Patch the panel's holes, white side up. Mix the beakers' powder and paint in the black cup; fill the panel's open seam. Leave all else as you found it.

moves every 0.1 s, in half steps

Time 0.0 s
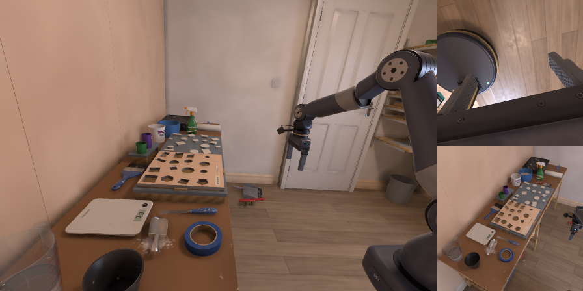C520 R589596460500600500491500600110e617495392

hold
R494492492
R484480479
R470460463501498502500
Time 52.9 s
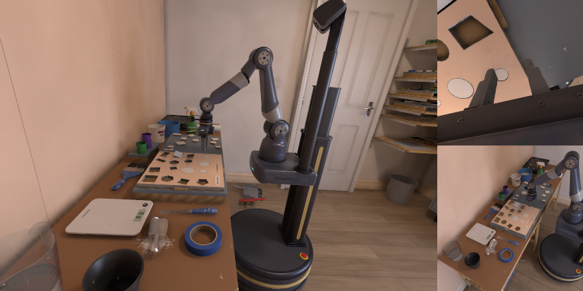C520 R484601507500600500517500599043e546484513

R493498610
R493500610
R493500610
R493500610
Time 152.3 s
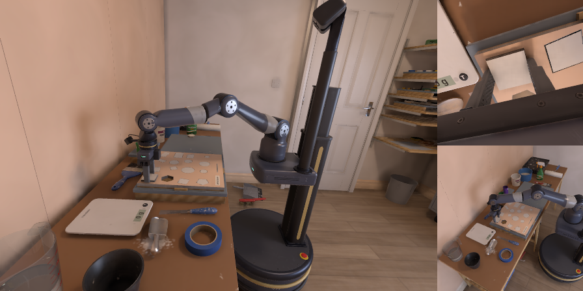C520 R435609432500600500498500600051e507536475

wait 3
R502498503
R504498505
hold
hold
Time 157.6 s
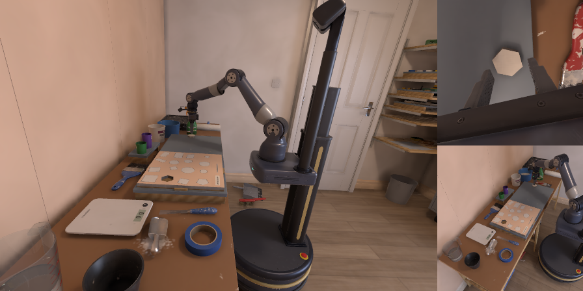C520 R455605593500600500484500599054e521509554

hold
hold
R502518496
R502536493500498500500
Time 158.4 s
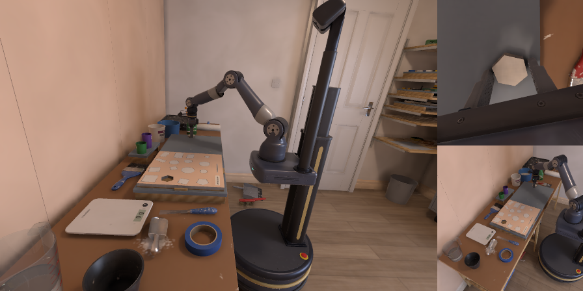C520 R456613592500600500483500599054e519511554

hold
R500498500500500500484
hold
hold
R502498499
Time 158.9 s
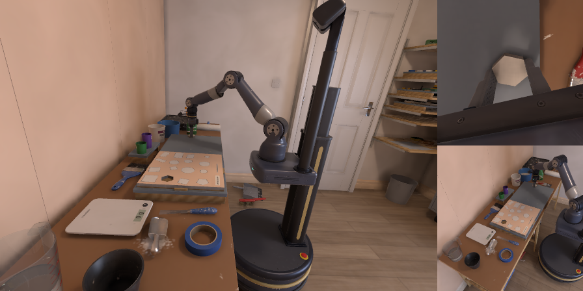C520 R456613592500600500483500599044e519511555

R502496499
R502480499
R502460496501500502493
R502444473501504502504
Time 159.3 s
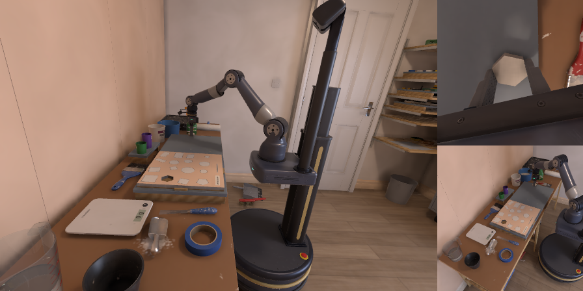C520 R455608592500600500483500599044e520509554

R502440446500508500500
R501460422499510498500
R501484404499510498500
R499498396500508500500
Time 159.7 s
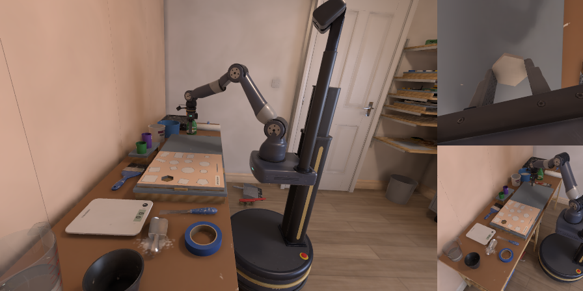C520 R455600576500600500490500599044e523502544

R499500396498508501500
R499500396498508501500
R499498396498508501500
R499498396499508498500
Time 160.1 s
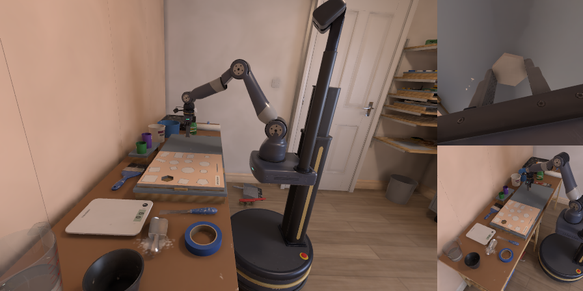C520 R455600553500600500496500600044e525497533

R499498398499510498500
R499500396500510500500
R501500397498508501500
R501498397498508501500
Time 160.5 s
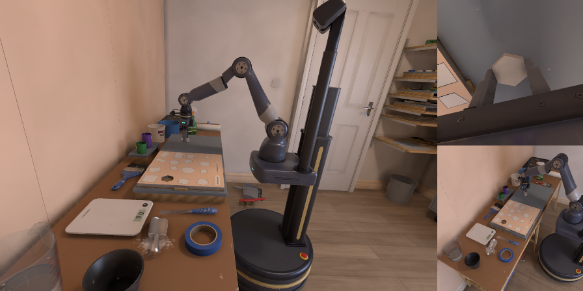C520 R454600530500600501503499600044e525495523

R501498397498508501500
R499498396500508500500
R498498397499508498500
R499498398497508500500
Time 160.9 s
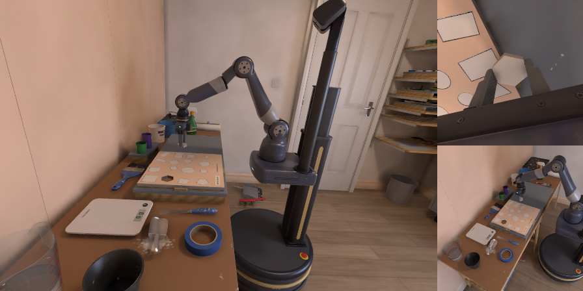C520 R454600507500600501509499600044e525496513

R501498397498508501500
R499498396498510501500
R499500398500510500500
R499498398500508500500
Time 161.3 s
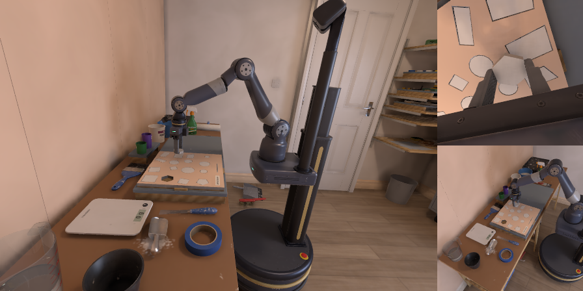C520 R453600484500600501516499599044e524498503

R499498396497508500500
R499498396497508500500
R501498397500508500500
R501498397500508500500
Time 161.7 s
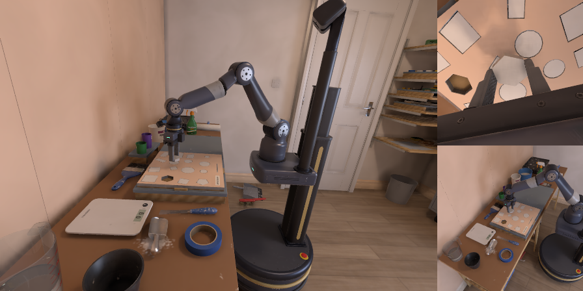C520 R453600460500600501522499597044e522503492

R499500398498508501500
R498506407498510501500
R501512417498510501500
R500514440498506501500
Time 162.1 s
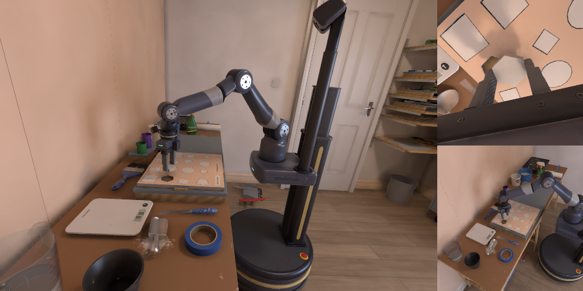C520 R452602439500600500529500596044e519512481

R501512464500504500500
R500506487
hold
R501498502
hold
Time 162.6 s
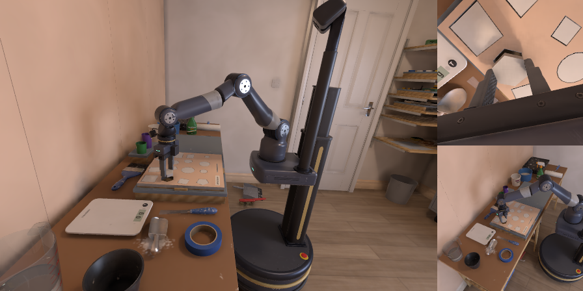C520 R452604434500600501531500595044e518515478

R503500500
R503508500498502501500
R503516500
R503514500
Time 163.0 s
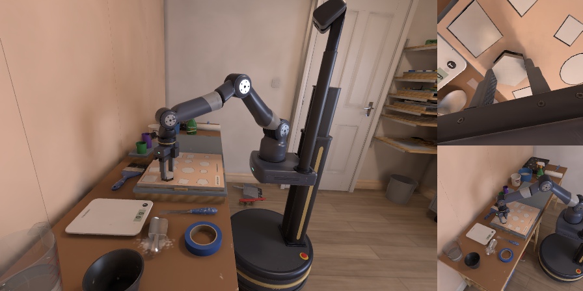C520 R452606434500600500532500595044e518515478

R503510500
R501508502
R501506502
R501506502
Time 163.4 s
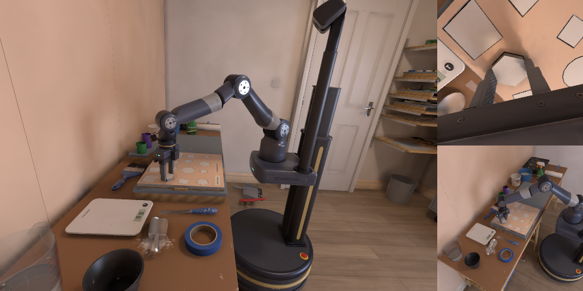C520 R452608434500600500532500595044e518516477

R501506502
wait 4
R502498503
hold
hold
hold
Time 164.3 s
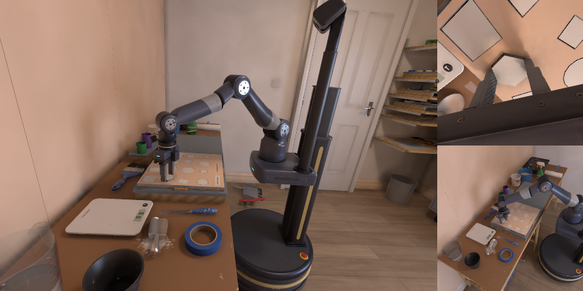C520 R452609434500600500532500595044e518516477

R502498503500500500510
R502498503500500500506
hold
R501498502
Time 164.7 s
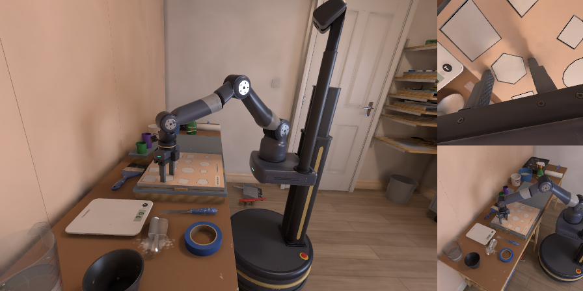C520 R452609434500600500532500595054e518516477

hold
hold
R501492502
R501480502
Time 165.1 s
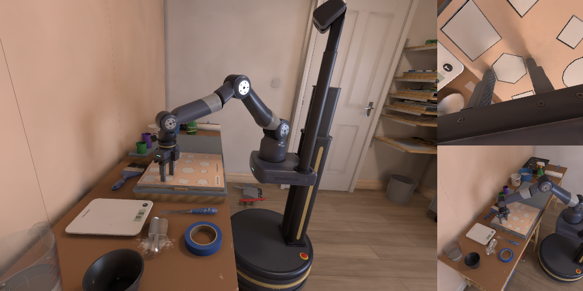C520 R452608434500600500532500595050e518516477

R498466514500500503515
R491454534499496506500
R483458560500492510500
R475474584499488516500
